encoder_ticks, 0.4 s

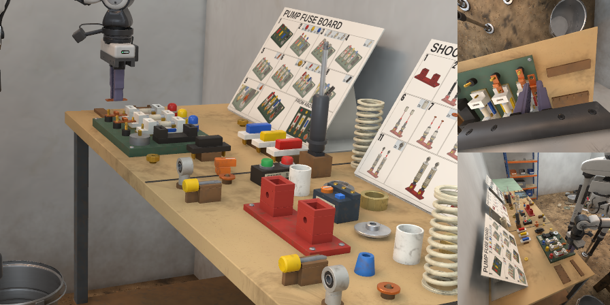R joints -58 106 89 124 77 82 -31, 635 -35 843, 1 1 -100, 57 82 1, 13. Torso joints 527. Base. Camera -728 -1085 1208, 84 46 -28, 50 -87 6
1388,3251,3056,3461,2919,2986,1697,13,527,0,0,2048

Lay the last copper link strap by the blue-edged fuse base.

1475,3285,3025,3538,2882,2970,1533,0,527,0,0,2048
